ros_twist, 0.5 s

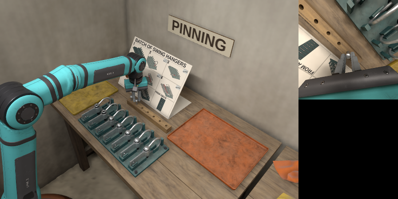R 735 216 67, 0 0 -100, -94 35 0, 17. Base. Camera 258 -609 900, 42 62 -66, 83 -56 0

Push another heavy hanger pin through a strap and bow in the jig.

twist: {linear: {x: 0.000, y: 0.000, z: 0.034}, angular: {x: 0.00, y: 0.00, z: 0.00}}
gripper: {position: 0.000}
cmd_vel: {linear: {x: 0.000, y: 0.000}, angular: {z: 0.000}}
